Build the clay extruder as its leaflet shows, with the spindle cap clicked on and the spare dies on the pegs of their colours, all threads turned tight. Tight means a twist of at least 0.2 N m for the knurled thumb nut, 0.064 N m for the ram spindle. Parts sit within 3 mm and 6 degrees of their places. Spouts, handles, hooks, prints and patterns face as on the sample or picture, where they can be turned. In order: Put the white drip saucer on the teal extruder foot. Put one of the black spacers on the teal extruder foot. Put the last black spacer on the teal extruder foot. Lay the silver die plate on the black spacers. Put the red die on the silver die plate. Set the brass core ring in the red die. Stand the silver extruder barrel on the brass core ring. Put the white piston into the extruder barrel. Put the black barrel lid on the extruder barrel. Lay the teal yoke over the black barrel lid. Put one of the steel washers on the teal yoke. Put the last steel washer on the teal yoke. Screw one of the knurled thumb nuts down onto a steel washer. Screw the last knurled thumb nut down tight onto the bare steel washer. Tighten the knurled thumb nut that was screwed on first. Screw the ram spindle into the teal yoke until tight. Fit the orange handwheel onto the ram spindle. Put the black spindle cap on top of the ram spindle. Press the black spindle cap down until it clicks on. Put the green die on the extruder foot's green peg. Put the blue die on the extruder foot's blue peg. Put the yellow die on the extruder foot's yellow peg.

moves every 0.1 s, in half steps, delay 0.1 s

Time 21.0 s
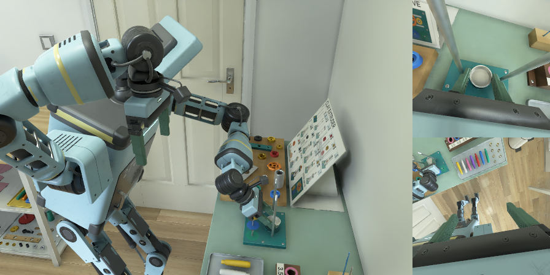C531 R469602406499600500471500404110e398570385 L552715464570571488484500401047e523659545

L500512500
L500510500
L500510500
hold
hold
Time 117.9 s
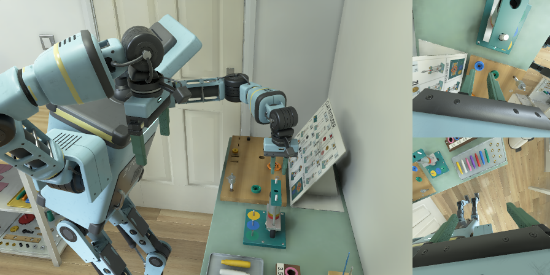C531 R469602406499600500471500404110e398569385 L558688497500600500401500510028e525634564

L520566588500494500500
L521568586500496500500
L519568583500496500500
L520566581500494500500
L518560576
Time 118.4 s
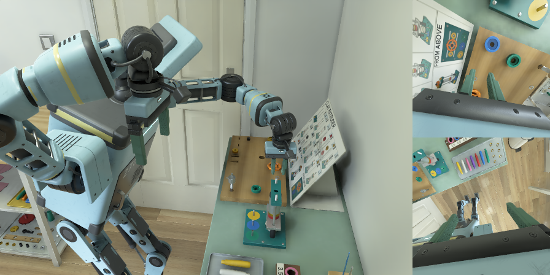C531 R469602406499600500471500404110e398570385 L564706520500600500400500505028e521642582

L513544558500498500500
L509526535500498500500
L505512517
hold
hold
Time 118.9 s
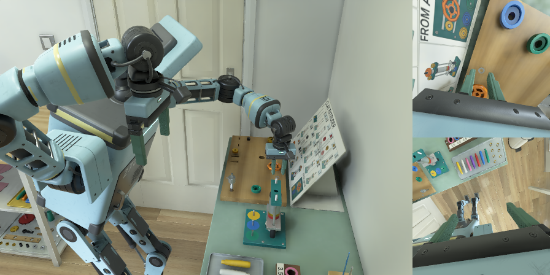C531 R469602406499600500471500404110e398570385 L567714531500600500400500503028e518646589

hold
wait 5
L498516499
L498528499
L500528500
L500518500
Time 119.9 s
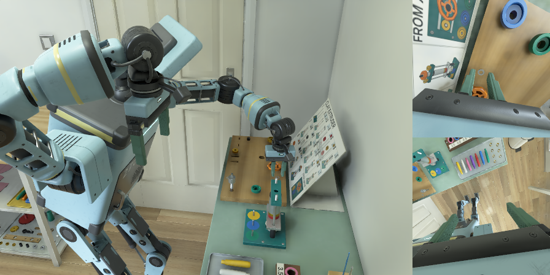C531 R469602406499600500471500404110e398570385 L567717530500600500400500503028e518647589

L500510500
hold
hold
L500502500502500501485
hold
